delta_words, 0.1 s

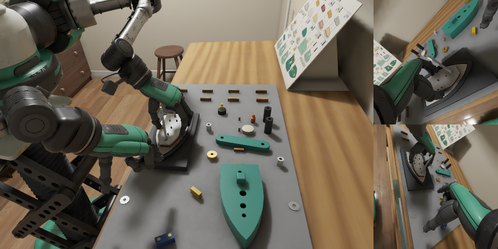R -132 347 325, 0 100 0, 80 0 61, 72, tips 15 -12 123, 15 105 124, 6 43 77, -10 40 69, -21 39 62. L -76 395 525, 2 100 4, -98 1 19, 52, tips 15 -13 125, 24 -79 126, 6 -79 125, -10 -43 56, -22 -42 51. Base. Camera 442, -5 60 80, 100 9 0

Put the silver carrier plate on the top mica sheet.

R right 1 up 1 near 1 tipaway 0 close 4t500503501i500492502m500500497r500500497l500500498 L away 1 tipnear 1 close 15t501492499i500505500m500504499r500501500l501501501 B500500500
